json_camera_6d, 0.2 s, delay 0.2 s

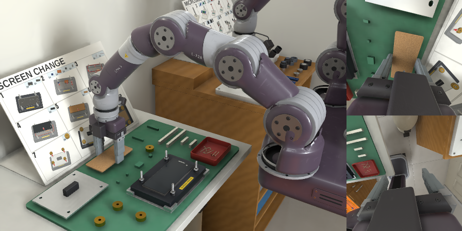R 212 -117 1307, -1 88 47, 54 -39 75, 94. L -184 112 1187, -1 89 46, -85 -25 47, 62. Base. Camera 682, 1 -88 -47
{"right": {"position": [0.212, -0.117, 1.307], "rotation": [-0.842, -0.256, 0.475, 0.540, -0.390, 0.746], "gripper": 0.094}, "left": {"position": [-0.184, 0.112, 1.187], "rotation": [-0.532, 0.387, -0.753, -0.847, -0.252, 0.468], "gripper": 0.062}, "base": [0.000, 0.000, 0.000]}

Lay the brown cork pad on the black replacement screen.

{"right": {"position": [0.212, -0.117, 1.307], "rotation": [-0.842, -0.255, 0.476, 0.540, -0.391, 0.745], "gripper": 0.094}, "left": {"position": [-0.184, 0.104, 1.183], "rotation": [-0.532, 0.388, -0.753, -0.847, -0.251, 0.469], "gripper": 0.056}, "base": [0.000, 0.000, 0.000]}
